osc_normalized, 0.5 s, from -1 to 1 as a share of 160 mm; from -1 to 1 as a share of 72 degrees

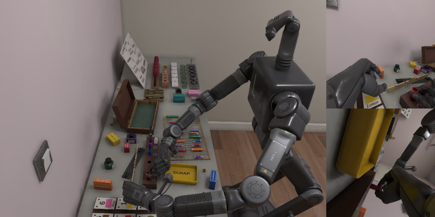R 552 232 65, 80 48 -36, -50 86 3, 2, tips 16 35 124, 16 59 125, 7 45 63, -10 43 56, -22 42 51. L 615 325 92, 21 -74 -64, -92 7 -38, 11, tips 15 -29 124, 15 -66 125, 7 -43 74, -10 -40 66, -21 -39 59. Base. Camera 493 1087 980, 0 -83 -56, -100 -2 2

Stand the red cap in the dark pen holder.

[-0.002, 0.003, -0.034, 0.000, 0.000, 0.000, 1.00, 0.000, 0.000, 0.000, 0.000, 0.000, 0.000, 0.000, 0.000, 0.000, 0.000, 0.000, 0.000, 0.000, 0.000, 0.000, 0.000, 0.000, 0.000, 0.000, 0.000, 0.000, 0.77, 0.000, 0.000, 0.000, 0.000, 0.000, 0.000, 0.000, 0.000, 0.000, 0.000, 0.000, 0.000, 0.000, 0.000, 0.000, 0.000, 0.000, 0.000]
